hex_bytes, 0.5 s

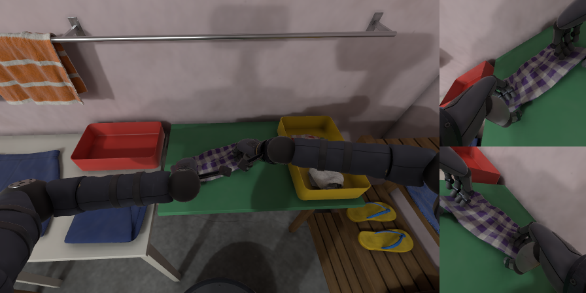R 75 580 408, -10 99 3, -48 -8 87, 34, tips 15 22 124, 21 71 125, 4 71 125, -13 71 122, -28 74 109. L -85 581 341, 5 99 9, 28 7 -96, 32, tips 15 -24 124, 21 -71 125, 4 -71 125, -13 -72 121, -28 -74 109. Base. Head 0 50. Camera 1417, 0 77 64, 100 0 0

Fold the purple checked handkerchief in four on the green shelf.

804805819800800800AA78058147FF80080080080080080080080080080080080080180280F8008008009F57F780880E80080F80280080C80080080C800800815800800800800800800
